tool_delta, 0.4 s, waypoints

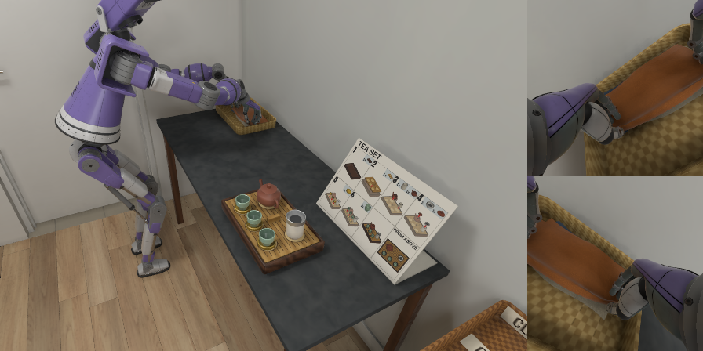R -42 836 1651, -8 100 -4, 89 9 46, 14, tips 15 33 124, 21 62 125, 4 62 125, -13 64 122. L -139 835 1834, -8 100 -5, -88 -10 -46, 16, tips 15 -32 124, 21 -64 125, 4 -63 125, -13 -63 122. Base. Camera 1636, 2 59 81, 100 -3 0

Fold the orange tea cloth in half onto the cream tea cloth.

R500500500500500500516t500491500i500507500m500507500r500506499 L500500500500500500514t499508501i500494500m501493501r501493500 B500500500
